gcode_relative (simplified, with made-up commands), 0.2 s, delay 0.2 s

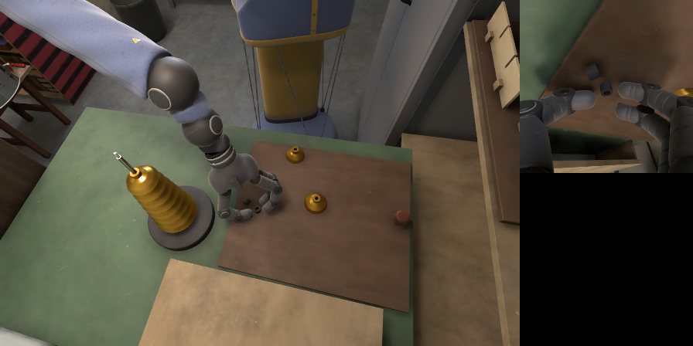R 791 -166 963, 35 29 -89, -36 92 16, 25, tips 0 -25 159, 15 23 160, -15 23 160. Base. Camera 1039 -103 1624, -47 -7 -88, 5 99 -10

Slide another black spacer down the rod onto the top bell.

G91 G1 X0.0 Y0.0 Z0.0 A0.0 B0.0 C0.0 S19.3
M100 (thumb) 0.0 4.9 0.0
M100 (index) 0.0 -4.2 0.4
M100 (middle) 0.0 -4.2 -0.1
